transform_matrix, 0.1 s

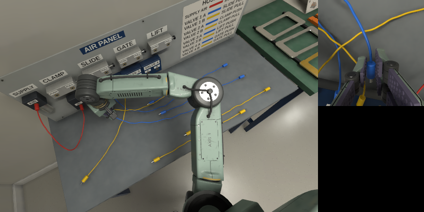R 720 138 114, 13 3 -99, -28 96 -1, 13. Base. Camera 338 38 753, 42 -15 -89, -48 -88 -8
matrix: -0.952 -0.279 0.130 0.720 -0.278 0.960 0.026 0.138 -0.132 -0.012 -0.991 0.114; gripper: 0.013
base: 0.000 0.000 0.000

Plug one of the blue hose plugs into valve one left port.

matrix: -0.983 -0.073 0.170 0.748 -0.073 0.997 0.006 0.184 -0.170 -0.007 -0.985 0.117; gripper: 0.000
